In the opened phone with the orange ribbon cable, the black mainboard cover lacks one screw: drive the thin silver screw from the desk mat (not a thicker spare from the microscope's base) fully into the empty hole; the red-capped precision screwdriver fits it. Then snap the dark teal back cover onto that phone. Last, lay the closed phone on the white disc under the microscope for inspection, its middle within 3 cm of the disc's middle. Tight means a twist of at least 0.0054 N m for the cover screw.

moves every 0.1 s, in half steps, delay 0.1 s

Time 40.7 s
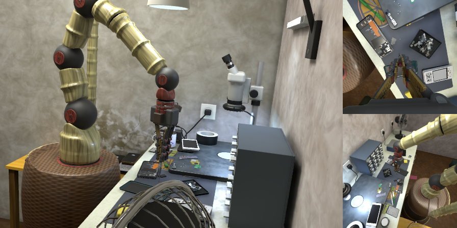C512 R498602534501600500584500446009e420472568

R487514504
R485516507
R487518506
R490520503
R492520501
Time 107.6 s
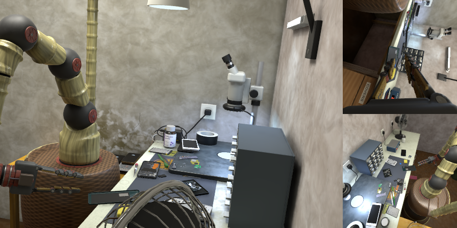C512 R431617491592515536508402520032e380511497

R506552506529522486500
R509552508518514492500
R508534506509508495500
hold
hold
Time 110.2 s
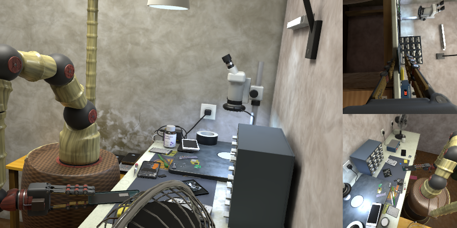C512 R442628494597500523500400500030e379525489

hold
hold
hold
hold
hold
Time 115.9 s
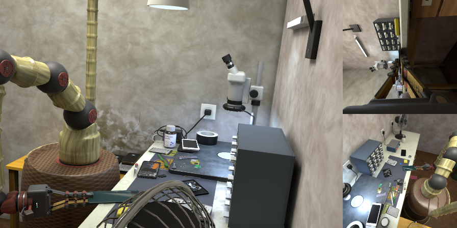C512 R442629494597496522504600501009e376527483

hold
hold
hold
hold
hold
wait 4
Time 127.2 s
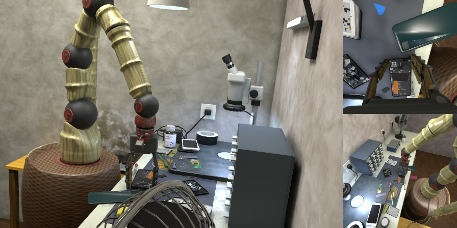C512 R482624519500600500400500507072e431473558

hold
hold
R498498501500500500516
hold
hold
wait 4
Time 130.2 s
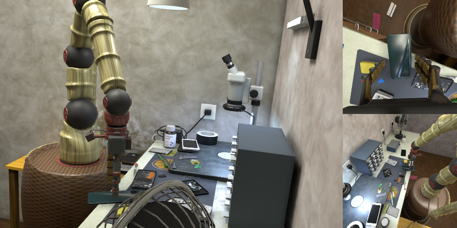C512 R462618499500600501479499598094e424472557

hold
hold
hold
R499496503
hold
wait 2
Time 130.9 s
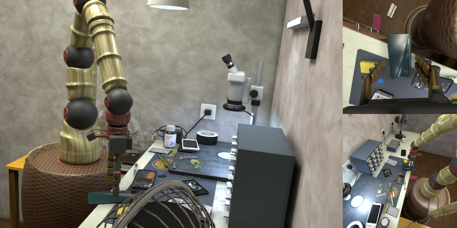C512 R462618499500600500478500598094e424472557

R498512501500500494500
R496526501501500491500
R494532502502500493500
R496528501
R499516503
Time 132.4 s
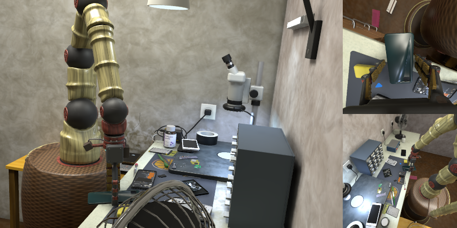C512 R462625499504600501478500598094e426474552

hold
hold
hold
R498496501500500500480
hold
R498494501
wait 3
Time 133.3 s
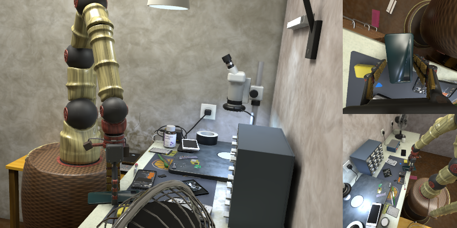C512 R462625499504600501478500598081e426473553

hold
hold
hold
hold
R499478503
R501460502500502500500
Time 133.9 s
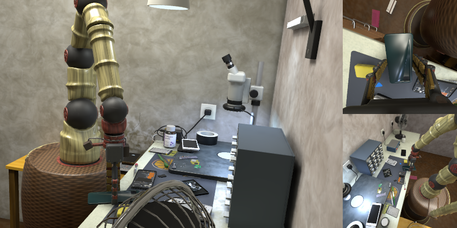C512 R462624499504600501478500598080e425473553

R504454501500514500500
R510466499500530500500
R518480496502548499500
R520490496503562501500
R522494495503570501500
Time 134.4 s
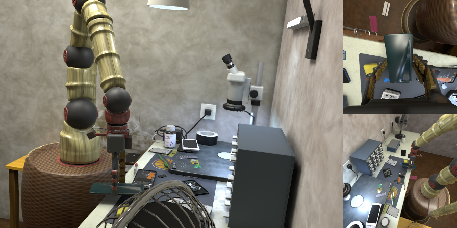C512 R465617499504600501508499600080e423472557

R523496495501570502500
R523496495500570500500
R524496497501570502500
R524496497501572502500
R523496495501572502500
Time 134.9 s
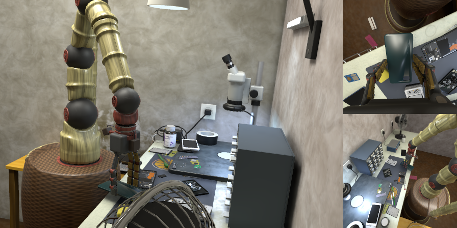C512 R471616497502600500564499576080e427472555

R524496497502572499500
R524496497502570499500
R524498497500570500500
R522498497501570502500
R522496497501572502500
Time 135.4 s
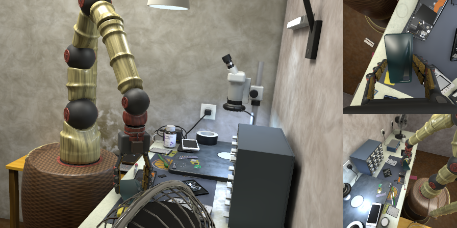C512 R477616496501600500597500525080e430473552

R522496495502568499500
R514498498500544500500
hold
R499496503500502500500
hold
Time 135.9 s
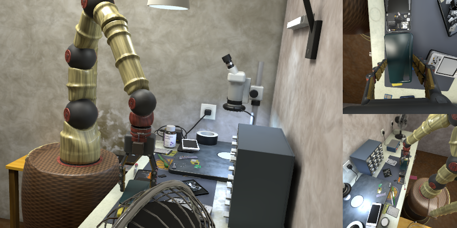C512 R480616495500600500600500493080e432474551

hold
R502500539
R505502580
R505502608
R505502608
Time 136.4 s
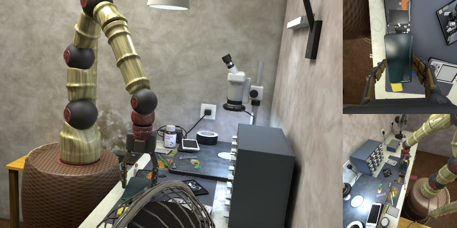C512 R481617508500600499600500493080e429472557

R506504605
R508504604
R508502604
R504504599
R501512569
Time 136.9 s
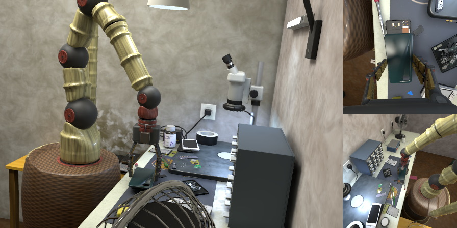C512 R483619533500600499600500493080e423471566

R499518536504502499500
R501516510
hold
hold
hold
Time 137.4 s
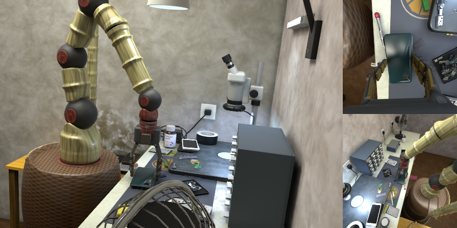C512 R484622538500600501600500492080e424472566

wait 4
R497498499
R497500499
R499502498
R499502498
R497502499
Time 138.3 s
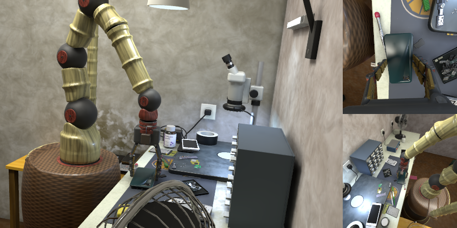C512 R484622538500600501600500492080e425472566

R498502501
R498504501
R498504501
R497496499
hold
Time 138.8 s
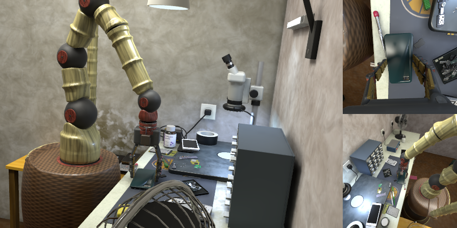C512 R484623538501600500600499492080e425472566

hold
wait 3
R498498501500500500490
hold
R499500503
R498502501
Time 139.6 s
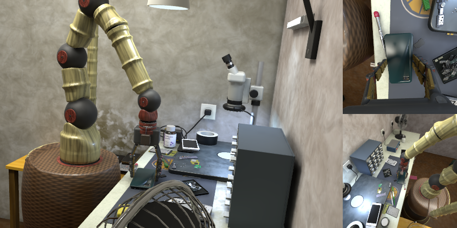C512 R484623538501600500600499492080e425472566

R498504501
R498506501501500502500
R498506501
R498510501
hold
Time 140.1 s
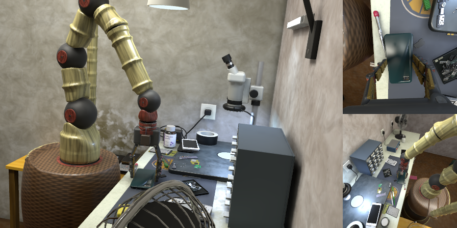C512 R484623538502600500600498493080e425472566

hold
R498504501
R498498501501500504510
R498496501
hold
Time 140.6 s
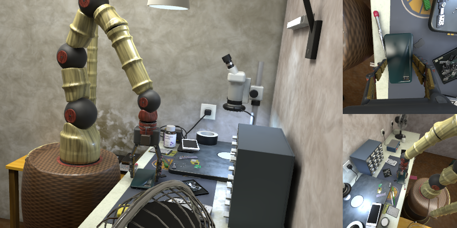C512 R484623538501600500600499493081e425472566

hold
hold
hold
hold
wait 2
R497494499508500498500
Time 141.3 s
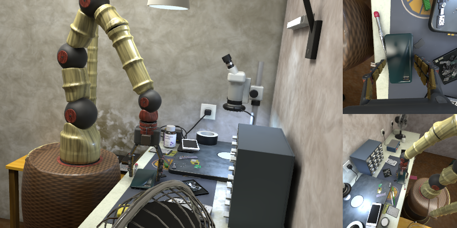C512 R484623538500600500600500493090e426472566

R497492497516500497500
R496490495530498495500
R496492493542498493500
R495492491551496490500
R496494489557496488500
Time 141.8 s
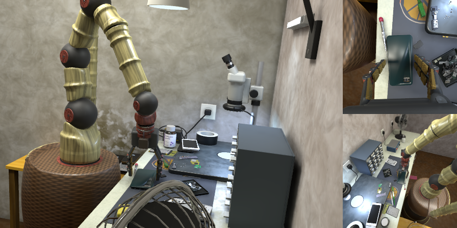C512 R483621537505596528600497494090e430473558

R496496489561496487500
R497498490561498487500
R496500493555496489500
R496502495548496491500
R496504499536498493500
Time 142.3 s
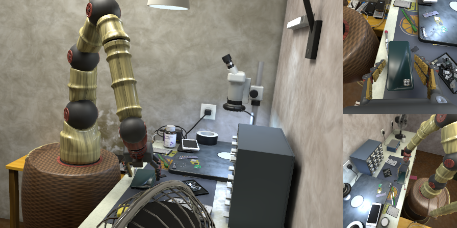C512 R483621534512571569599489493090e442484532

R496506501526498496500
hold
hold
hold
hold
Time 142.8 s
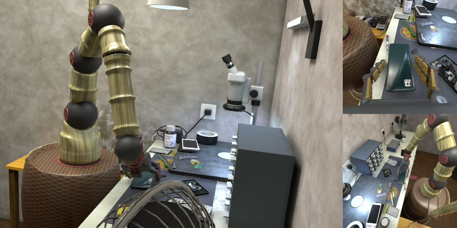C512 R483622534513562577599488493090e445489524

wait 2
R499498503
R497498505
hold
R499498504
hold
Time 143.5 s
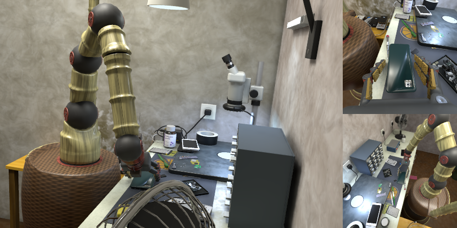C512 R483622534513563577599488493090e445489524

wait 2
R499498503
R499502503
R499506503
R498508501
R498508501
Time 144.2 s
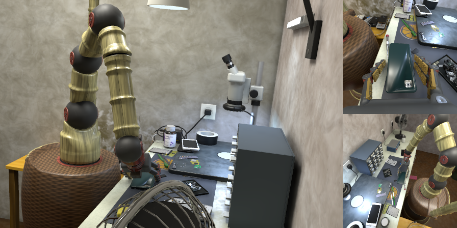C512 R483624535513563577599488493090e446489523

R498508501
R499496503
hold
hold
hold
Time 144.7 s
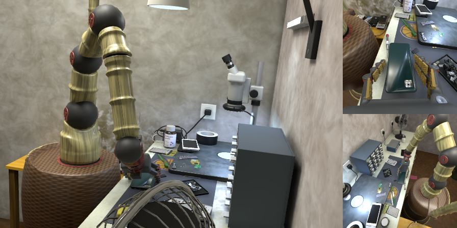C512 R483624535513563577599488493090e446490523

hold
hold
R498496501500500500483
hold
hold
R501496502
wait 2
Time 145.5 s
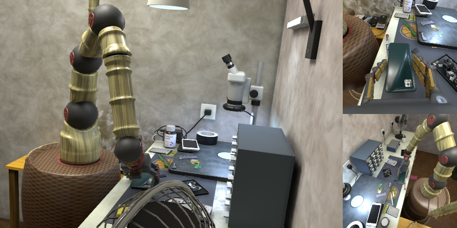C512 R483623534513562577599488493080e446489524

hold
hold
hold
R497476505
R500458506500502500500
R508450506500514500500
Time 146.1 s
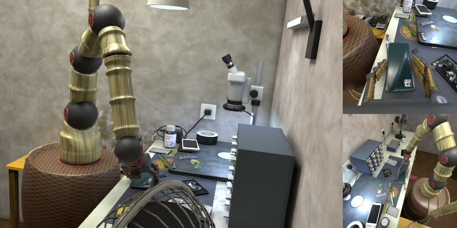C512 R483621535513562577599488493079e444487526

R513458508500526500500
R516464512502534499500
R519466515500536500500
R520468517500538500500
R519468515500536500500
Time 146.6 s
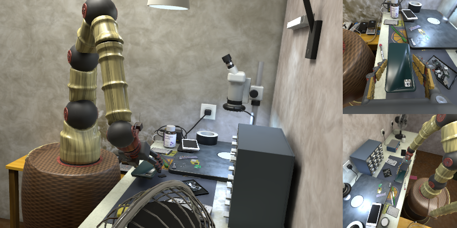C512 R487612537531563571594488469079e435480537

R511478509502524499500
hold
hold
hold
hold
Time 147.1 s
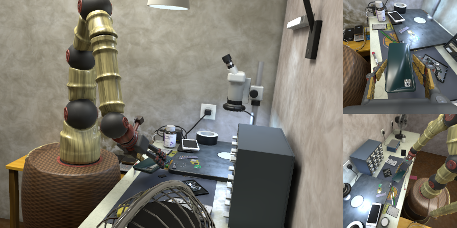C512 R489609538541562567589489456079e432478541

hold
R528496535499504498500
R557498568500510500500
R575498590498512501500
R574496588499512498500
